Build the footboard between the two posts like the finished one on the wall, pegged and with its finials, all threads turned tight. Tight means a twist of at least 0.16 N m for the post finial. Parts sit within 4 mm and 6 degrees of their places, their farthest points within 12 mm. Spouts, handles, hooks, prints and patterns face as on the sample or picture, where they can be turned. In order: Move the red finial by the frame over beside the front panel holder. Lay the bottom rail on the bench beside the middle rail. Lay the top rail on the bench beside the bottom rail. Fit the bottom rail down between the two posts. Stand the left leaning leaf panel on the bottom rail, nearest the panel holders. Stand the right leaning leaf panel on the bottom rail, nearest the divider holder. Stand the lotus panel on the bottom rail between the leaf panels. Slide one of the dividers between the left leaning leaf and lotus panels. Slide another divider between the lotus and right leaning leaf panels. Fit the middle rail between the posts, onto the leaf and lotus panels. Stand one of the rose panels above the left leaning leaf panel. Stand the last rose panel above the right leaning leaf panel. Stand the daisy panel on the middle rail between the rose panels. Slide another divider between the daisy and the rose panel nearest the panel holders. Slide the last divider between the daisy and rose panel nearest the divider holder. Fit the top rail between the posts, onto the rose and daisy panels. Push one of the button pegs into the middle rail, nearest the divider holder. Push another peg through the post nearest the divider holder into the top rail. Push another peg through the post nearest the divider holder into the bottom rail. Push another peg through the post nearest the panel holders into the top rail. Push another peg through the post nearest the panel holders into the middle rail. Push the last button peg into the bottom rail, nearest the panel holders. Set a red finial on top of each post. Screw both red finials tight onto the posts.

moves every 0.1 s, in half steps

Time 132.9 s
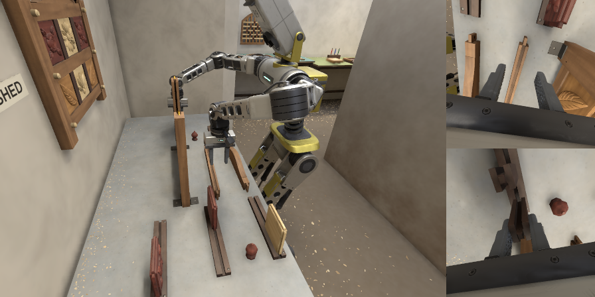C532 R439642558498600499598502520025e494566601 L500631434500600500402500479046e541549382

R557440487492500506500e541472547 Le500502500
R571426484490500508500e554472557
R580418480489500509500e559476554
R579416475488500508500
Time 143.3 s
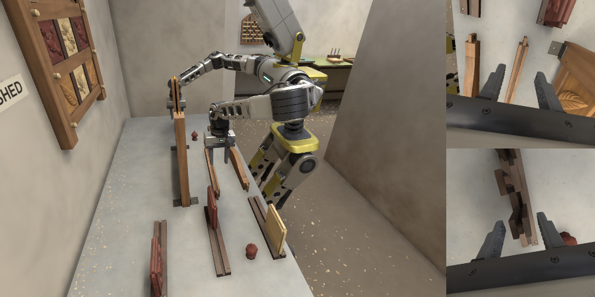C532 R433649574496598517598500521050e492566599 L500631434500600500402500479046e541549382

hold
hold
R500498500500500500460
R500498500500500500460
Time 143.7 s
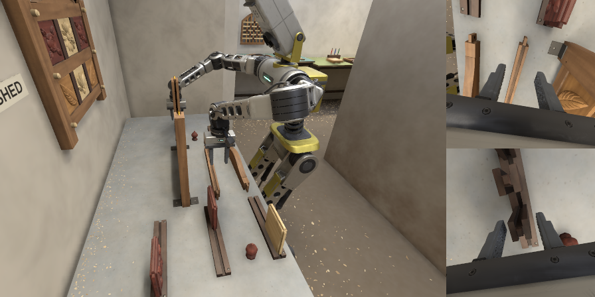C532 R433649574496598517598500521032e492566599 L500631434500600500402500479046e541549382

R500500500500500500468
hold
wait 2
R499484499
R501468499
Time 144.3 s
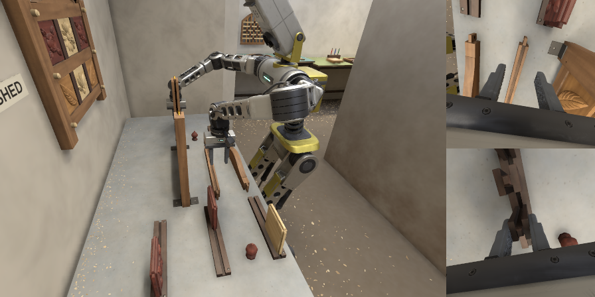C532 R433649574496598517598500521025e492566599 L500631434500600500402500479046e541549382

R507462495499500501500
R517462491499498504500
R533450481500496506500
R547434472499496507500e531464534
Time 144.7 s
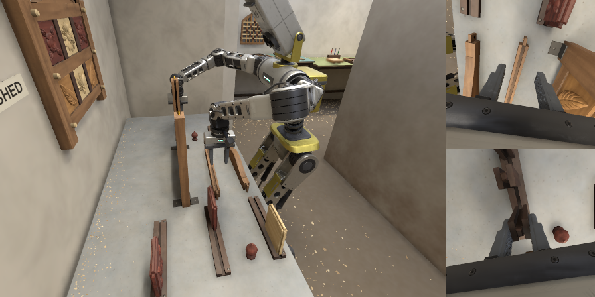C532 R437639572493598517597503523025e496562603 L499631434500600500402500479046e541549382

R559418464499496510500
R566412460498494511500
R569408460498494511500
R567408458498494511500
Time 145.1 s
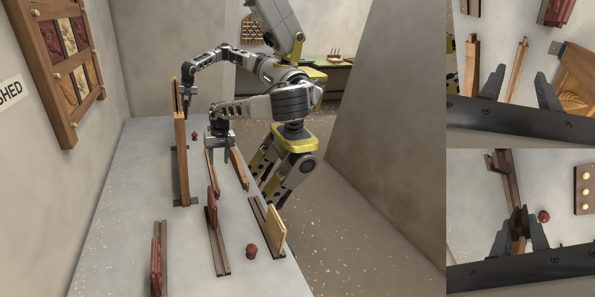C532 R448623565485598515596511526025e504556611 L500631434500600500402500479046e541549382

R564408450499494510500
R559412440499496507500
R548420422499498504500e476458470
R536430409500498503500e458446446
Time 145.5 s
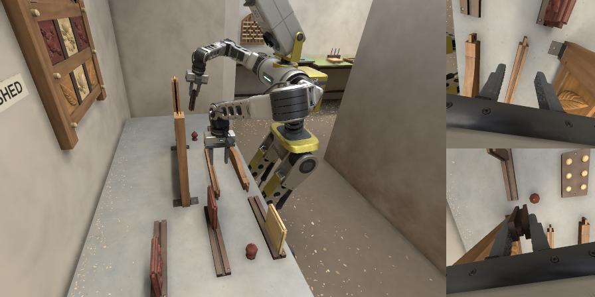C532 R463602551477596513594519529025e504549610 L500631434500600500402500479046e541549382

R517448394501500499500e441446419
R498468385501502493500e434454400
R481488381499504489500
R469502383499506489500
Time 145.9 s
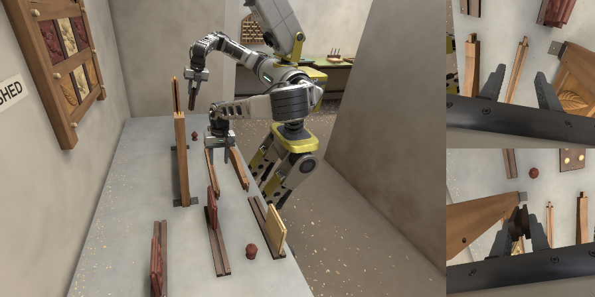C532 R463594527481597515595514528025e491540589 L500631434500600500402500479046e541549382

R462512384501506487500
R459516387501506487500
R459518396501506487500e473510381
R463516407499506489500
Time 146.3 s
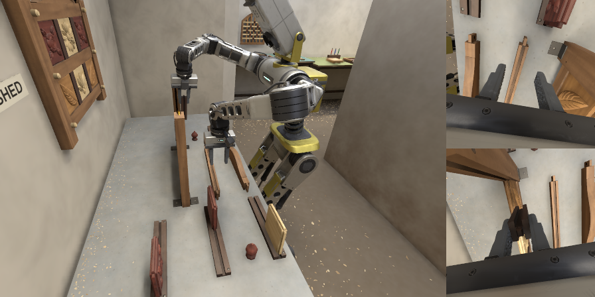C532 R455597503492598517597504524025e482541563 L500631434500600500402500479046e541549382

R472514432500504492500
R481512456500502494500
R489506479
hold
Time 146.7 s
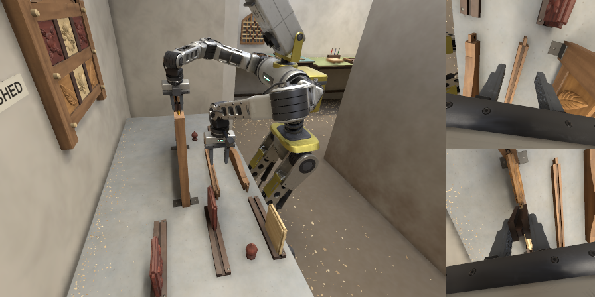C532 R451599492497599517598499521025e481544550 L500631434500600500402500479046e541549382

hold
hold
R497510503501502501500
R496520502
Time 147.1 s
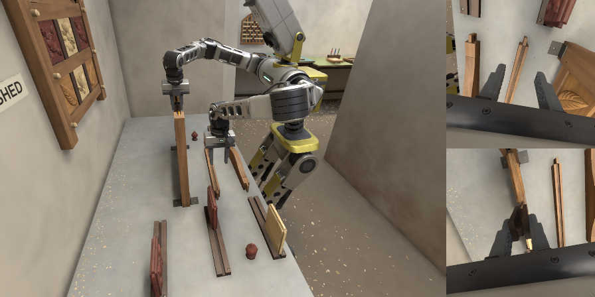C532 R451600493496598517598500521025e481544550 L500631434500600500402500479046e541549382

R497526500
R499528499
R500538500
R501550501
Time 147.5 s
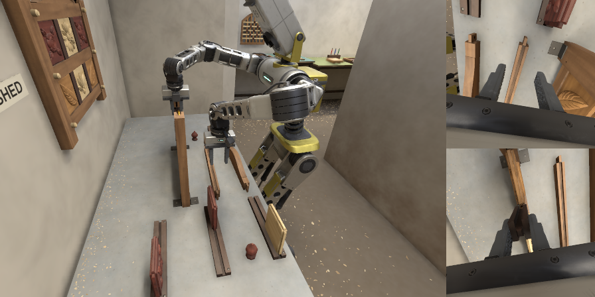C532 R451605492496598518598500521025e480548550 L500631434500600500402500479046e541549382

R500566500e494528497
R499578501e494532495
R500580500e494538492
R500576500e495538493
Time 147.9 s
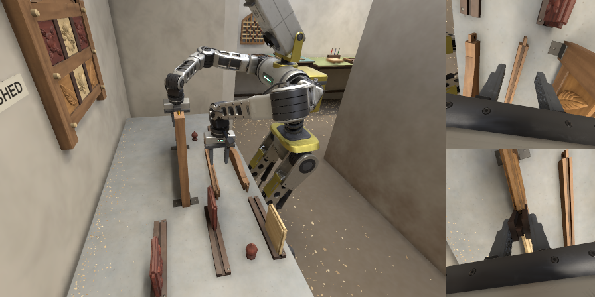C532 R450622493496598518598500521025e479555549 L500631434500600500402500479046e541549382

R500560500
R500542500
R500530500
R500522500
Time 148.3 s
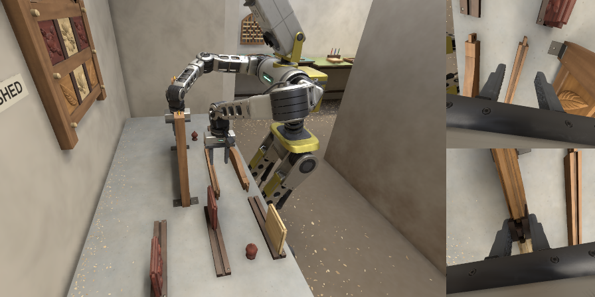C532 R451633493497598517598500521025e478560548 L500631434500600500402500479046e541549382

R500514500
hold
hold
hold
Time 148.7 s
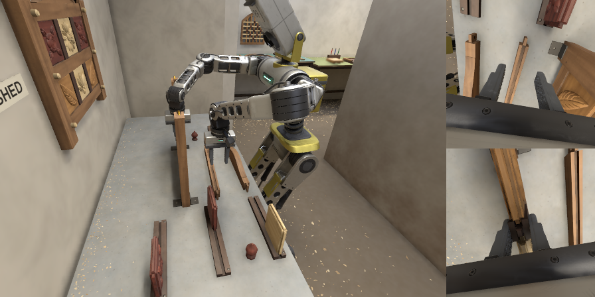C532 R451633493497598518598500521025e478561548 L500631434500600500402500479046e541549382

R499504501 L496512510500500500497
R499502501500500500521 L491524525
L487542542500502500500
R500498500 L483556555500504500500
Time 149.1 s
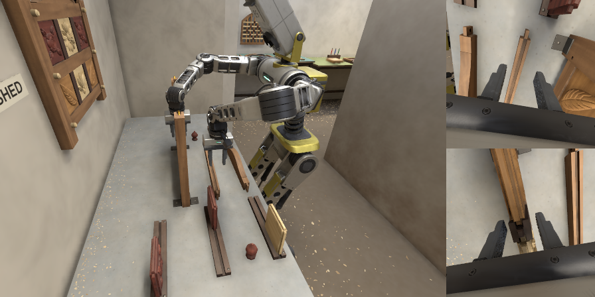C532 R451634493497598518598500521046e478561548 L498638440500600500402500480043e535551385

R500480500 L482570565e423530555
R500462500 L482578570500502500500
R500450500 L486576566
R501446499 L489566557
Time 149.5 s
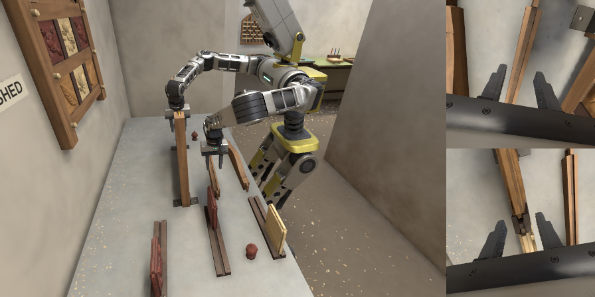C532 R451625493496598518598500521046e478558549 L494654454501600499402500481043e519559397

R513456501499498501497 L491548540501500501500
R526468502496498504497e502470521 L494530527
R541472502493498505500 L496514513
R557478503490498505500
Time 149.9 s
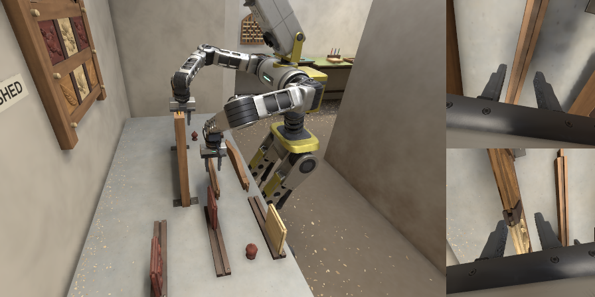C532 R457618493493599514597504522043e479552553 L493660459500600500402500481043e515565403

R570506504490498502500
R575538503490500499500
R578570503488502495500
R577590502488504492500e496540513
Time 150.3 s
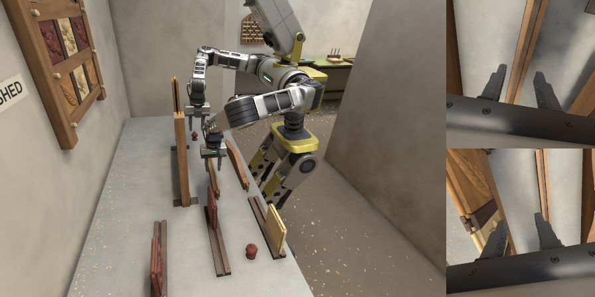C532 R474628494494600506598504521043e479554560 L493659459500600500402500481043e515565403

R569602501491504492500
R559606500494504492500
R545604501495502493500
R531596501496502496500
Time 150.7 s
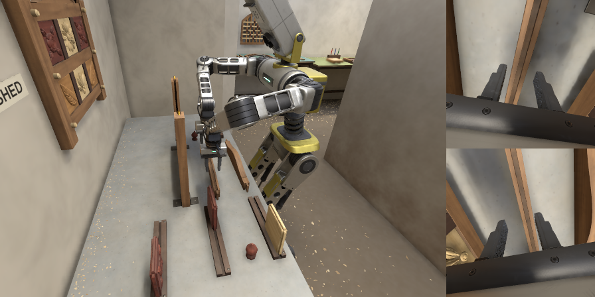C532 R485651494499600501598500519043e478566560 L493659459500600500402500481043e515565403

R517572502
R507548501
R500524500499500499500
hold
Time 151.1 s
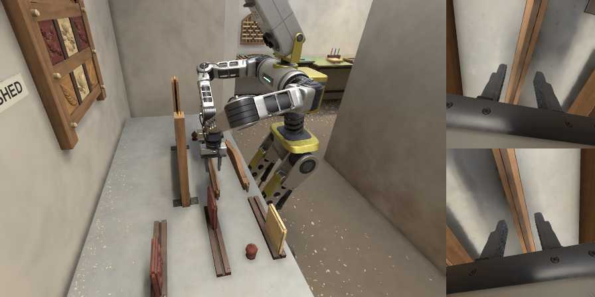C532 R487660494500600500598500518043e479574559 L493659459500600500402500481043e515565403

hold
hold
hold
R500512500 L501512501
R500524500 L501524501e493508510
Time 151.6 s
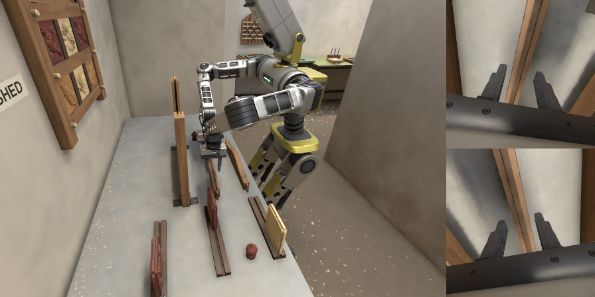C532 R486661494500600500598500518043e479574559 L493661459500600500402500481043e515566403

R500538500 L501538501
R500546500 L499546501
R501542501 L501542501500502500500
R500528500 L500528500e503526500
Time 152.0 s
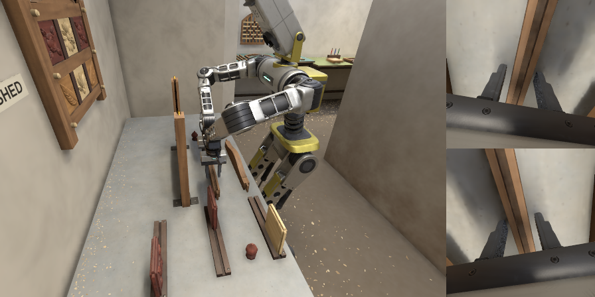C532 R486670494500600500598500519043e480579557 L493670460500600500402500482043e513570406

L500514500e504522498
R500504500
hold
hold
R500500500500500500460 L500500500500500500460
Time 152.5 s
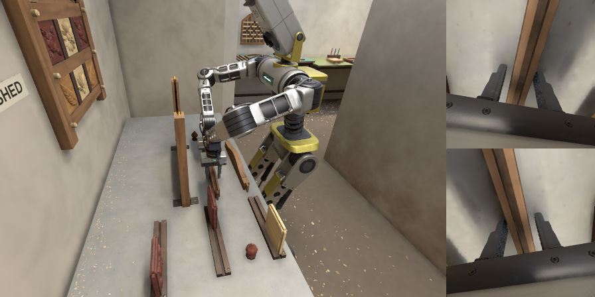C532 R487671494500600500598500518043e480580557 L493671460500600500402500482043e514573405

R500500500500500500460 L500500500500500500460
R500500500500500500460 L500500500500500500469
R500500500500500500490
R500500500500500500490
R500500500500500500490
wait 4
R500482500e496480499 L500482500
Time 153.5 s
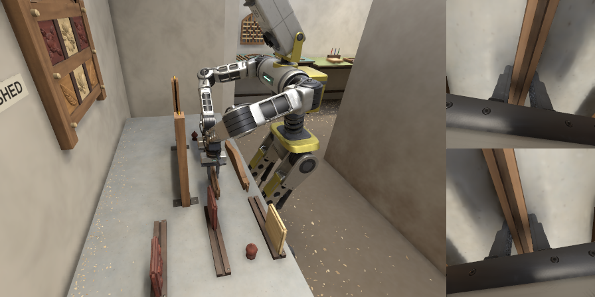C532 R487671494500600500598500518026e480580557 L493671460500600500402500482025e514573405

R500460500e494472503 L500460500
R494432500e494458513 L494432500
R490410502 L490410502
R483394501 L485394502500498500500
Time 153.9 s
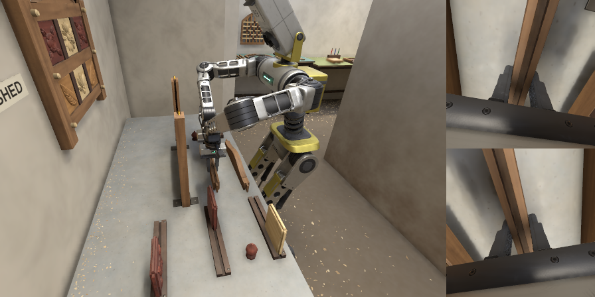C532 R485657494500600500598500519026e478572559 L492657460500600500402500482025e515565403

R480386501500500500500 L482388502
R476384500 L477384501e515434489
R473384500500500500500e505434518 L475384501e513434498
R472384501e508434515 L473384503500498500500
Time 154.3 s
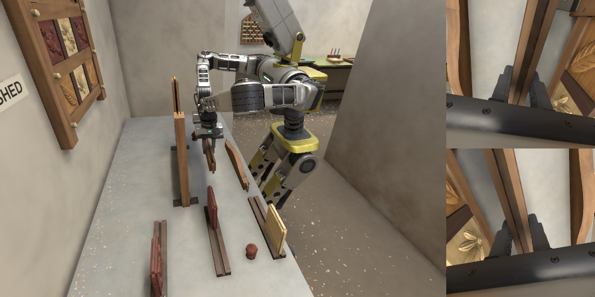C532 R481636494500600500598500519026e479558564 L488636460500600500402500482025e518551400

R472384501 L473384503
R472384501500500500500 L473384503
R472384501 L473384503500498500500e510450509
R472386501500500500500 L473386503e509450514
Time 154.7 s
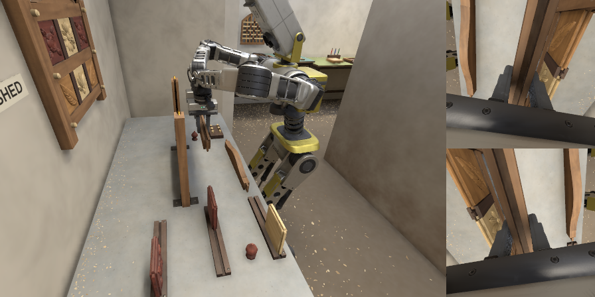C532 R475611495500600500598500520026e481546567 L482611460500600500402500481025e521540401

R472386501500500500500 L473386503500498500500e508454518
R472386501 L475386501e507456522
R472386501500500500500 L475386501e504458525
R470390500500500500500 L473390503500498500500e502460531
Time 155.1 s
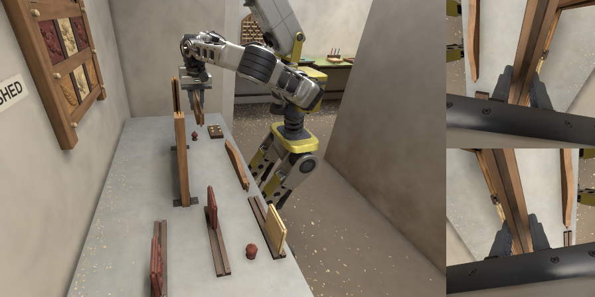C532 R469583495500600500598500521026e484536565 L476583461500600500402500480025e522531406

R466398499500500500500 L469398502e499466534
R455424497 L457424497e491478537
R443452492 L446454491e482490538
R438484488 L438484488e476504535
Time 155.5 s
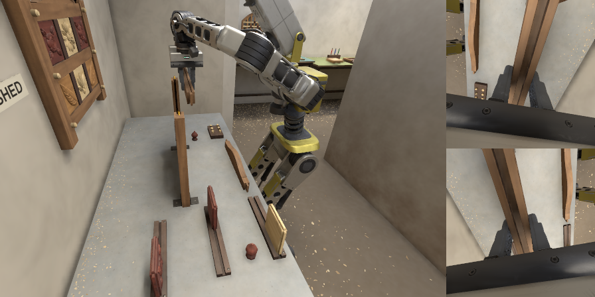C532 R460566494501600500598499522026e486530559 L467566460501600500402500479025e520525414

R441504487 L441504487e476512530
R461520492 L461522492
R481528497 L481528497
R496520499 L496520499
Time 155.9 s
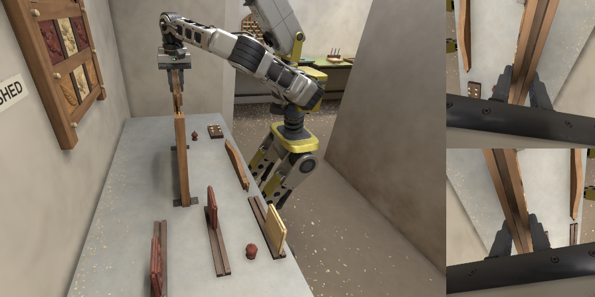C532 R451568493501600500598499522026e485532554 L459568459501600500402501479025e516528418

L500508500
hold
hold
R499510499 L500510500
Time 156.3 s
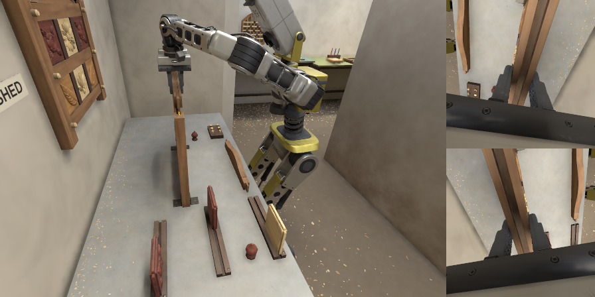C532 R451570493500600500598500521026e485533554 L459570458500600500402500479025e516529417

R499518499 L500520500
R497524500 L499524501
R500526500 L500526500
R500536500 L501538501
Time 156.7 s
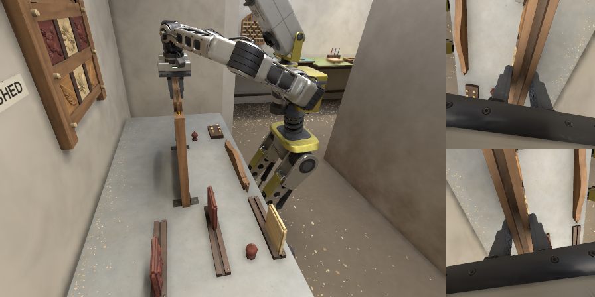C532 R451575493500600500598500521026e483535555 L459575458500600499402500479025e516531416

R500550500 L500552500
R499572499e491528510 L500574500e496526483
R499590499e489534512 L500590500e494530486
R500598500e489540509 L500600500e492538485
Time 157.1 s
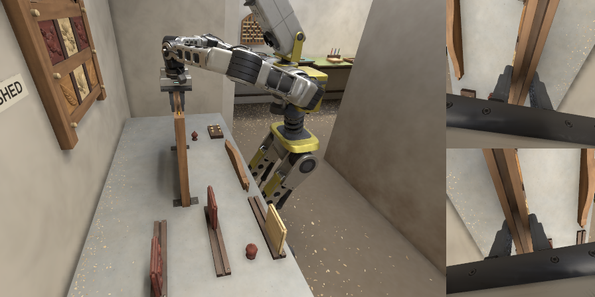C532 R451590493500600500598500521026e482541558 L459590458500600500402500479025e515536414

R499600499e489544506 L499602499e491542486
R500598500e489544503 L500600500e488544489
R500596500e492542500 L500600500e490544491
R499590499 L500590500e490540496
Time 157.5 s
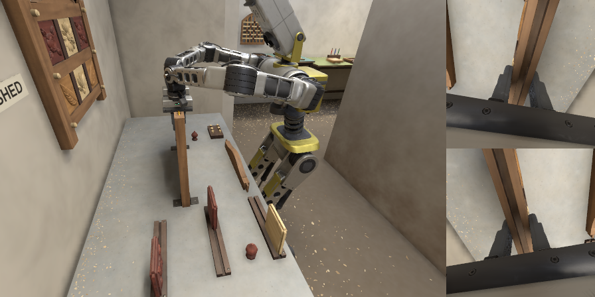C532 R451610493500600500598500521026e479549559 L459610458500600500402500479025e513544412

R500576500 L500578500e491536498
R501554499 L501558499e494526497
R501538499 L501540499e497514500
R500528500 L500530500
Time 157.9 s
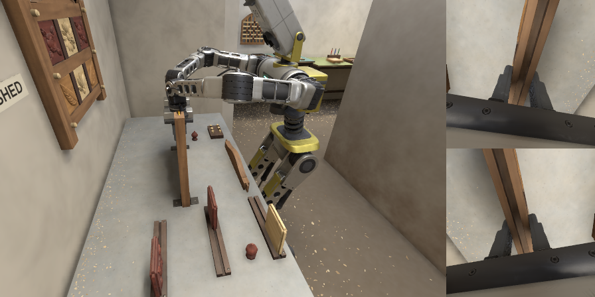C532 R451620493500600500598500521026e478555559 L459620459500600500402500479025e511549412

R499524499 L500526500
R499522499 L500524500
R500520500 L500522500
R500514497 L500516497
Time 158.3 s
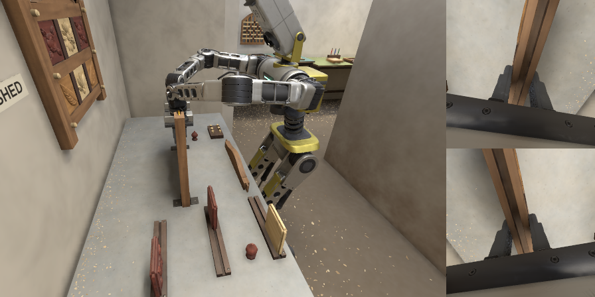C532 R451623493500600500598500521026e478557558 L459623459500600500402500479025e511551412

hold
hold
R499508499 L499508499
R499504499500500500520 L499504499500500500520
R499502499 L500502497
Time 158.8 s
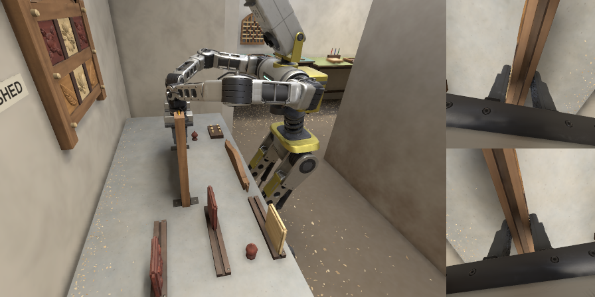C532 R451623493500600500598500521043e478557558 L459624459500600500402500479044e511552411

hold
hold
R500494500 L499496501
R500480500 L499482501
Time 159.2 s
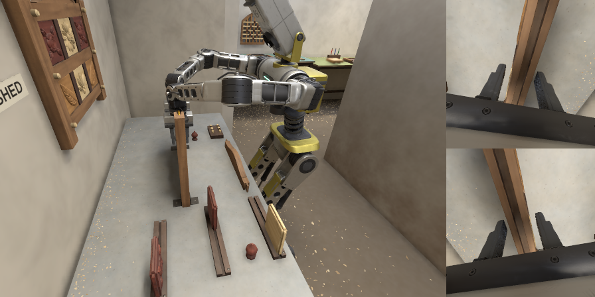C532 R451623492500600500598500521046e478557558 L458623458500600500402500479045e511552411

R500460500500500500504 L500464500500500500509
R500438500 L501442499
R499420501499500499500 L500428497499500499500
R484408512497502497500e507456507 L491422486496500499500e506462508
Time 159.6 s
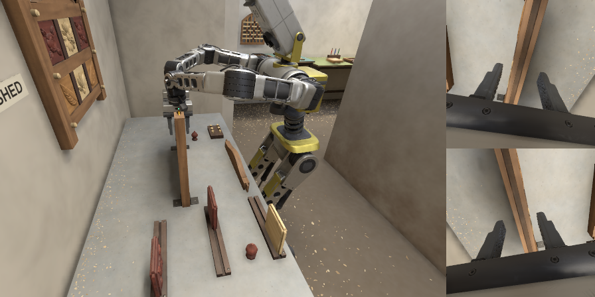C532 R450608493500600500598500521050e479552559 L458610458500600500402500479054e512547411

R467406524496502496500 L479426470493500499500e502466513
R446420542493502493500 L460442445487500496500e497478521
R428440556491502489500 L445462423483500495500e489490530
R411466568489504488500 L434484408480502495500
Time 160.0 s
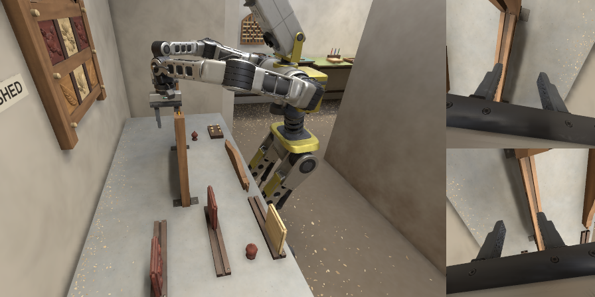C532 R437592503506600494598495519050e480546561 L449599445503599490402500479054e511542415

R409486571490504491500 L436500401477502495500
R420504573490502493500 L448514402479500497500
R433514574490502493500 L461520406480500498500
R446524583491502495500 L475526402483500498500
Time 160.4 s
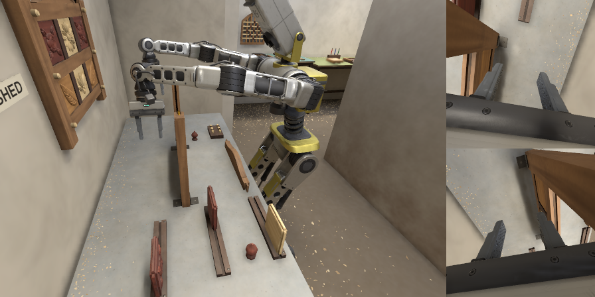C532 R421593519512598485598490518050e479550558 L439601424505597476402500480054e507547423

R458536594493502496500 L486532393484500499500
R473548608493500499500 L498538385485500502500e506516470
R489554608494500500500 L511542386485500502500
R504558609494500503500e512524603 L520542391487500502500
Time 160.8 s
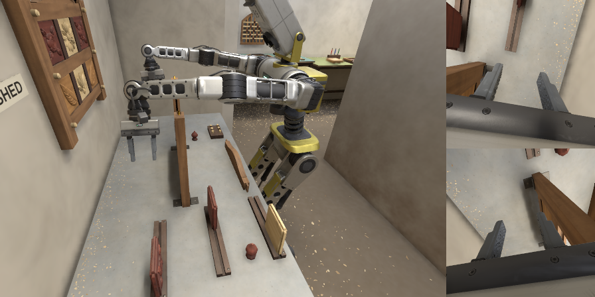C532 R417604541513597480598490518050e479556566 L439610400505594466402498480054e508552418

R517564604496498504500e527522613 L529546394490500502500
R526566602497498506500 L534546396492498503500
R531566600497498506500 L537546399492498503500
R532566599497498506500 L540546399492500503500
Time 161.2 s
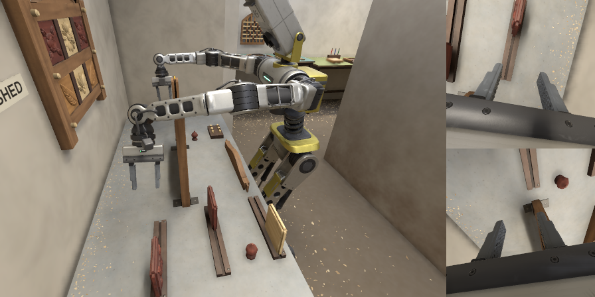C532 R422618563510597478598495520050e486561589 L447619378504591460402495479054e514555404

R533568597497498506500 L543548399492500503500
R532568593 L544548400493500505500
R528564585499500504500 L543546402493498505500
R523556567499498504500 L540544404493498505500
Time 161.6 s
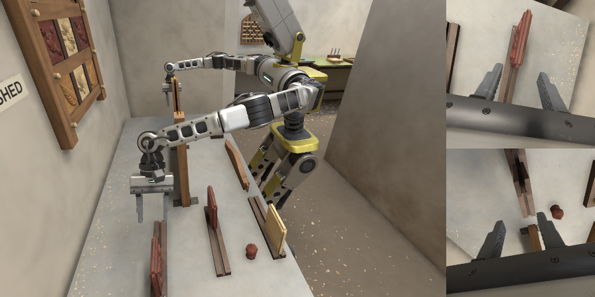C532 R429632582506597477598499521050e495568603 L456630357501589455403491479054e523560394

R515544546e516506518 L537542412494500503500
R507528525e506504505 L529534429496500502500
L520526451496500502500
L513514474
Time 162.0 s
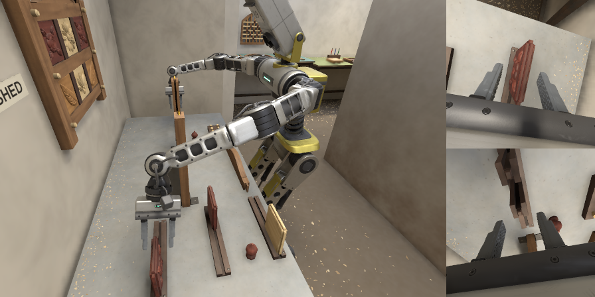C532 R430637587506597476598499522050e498569605 L461636344500588453403489479054e527565390

L505504488
hold
L499500501
hold
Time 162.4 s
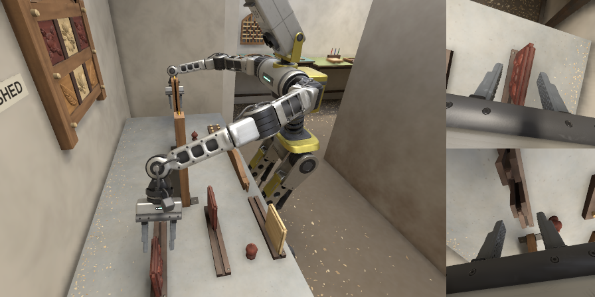C532 R430637587506597477598499521050e498569605 L462637342500588452403488479054e527566389

L499510501
L496526502
L493548505
L490566505
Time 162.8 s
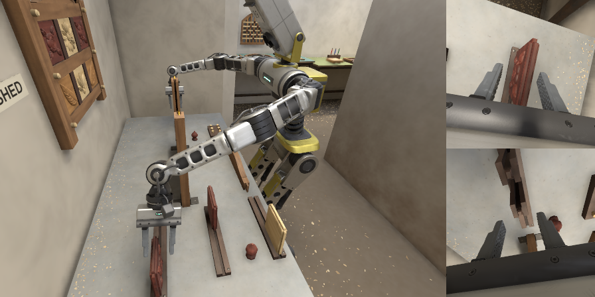C532 R430637587506597477598499521050e498569605 L461642343500588452403488479054e526569391

L492568503
L493554502
R500500500499500501500 L497532500
hold
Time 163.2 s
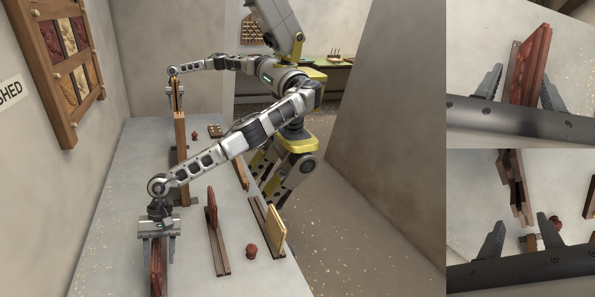C532 R430637587505597476598500522050e498569605 L460654343500588452403489479054e521579397

L499502499
hold
hold
hold
L500500500500498500460
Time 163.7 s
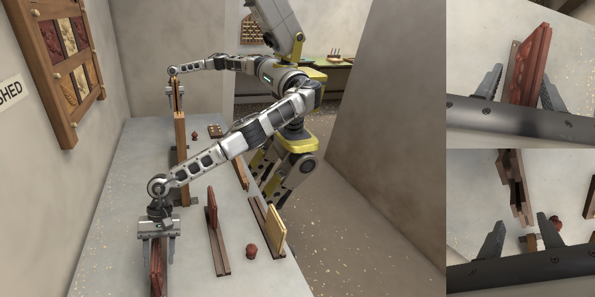C532 R430637587505597476598500522050e498569605 L460654343500588452403488479054e521580398

L500500500500498500460
L501500501500500500460
L500500500500500500477
hold
